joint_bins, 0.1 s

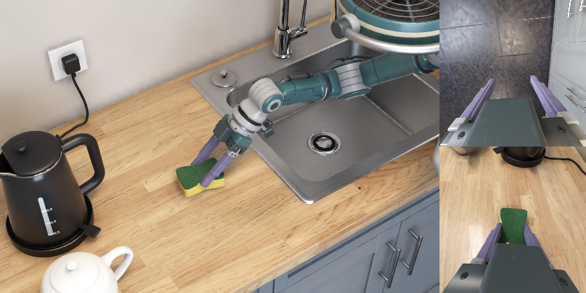R joints 28 42 -7 82 35 -66 11, 491 -402 943, 65 -12 -75, -18 -98 0, 47. L joints 60 46 -60 74 69 -92 22, 396 295 906, 0 0 -100, 0 -100 0, 80. Torso joints 597. Camera 986 491 2061, -36 -60 -71, -84 54 -2

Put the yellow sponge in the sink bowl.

128 127 127 126 128 130 127 147 128 129 128 129 128 128 128 255 128
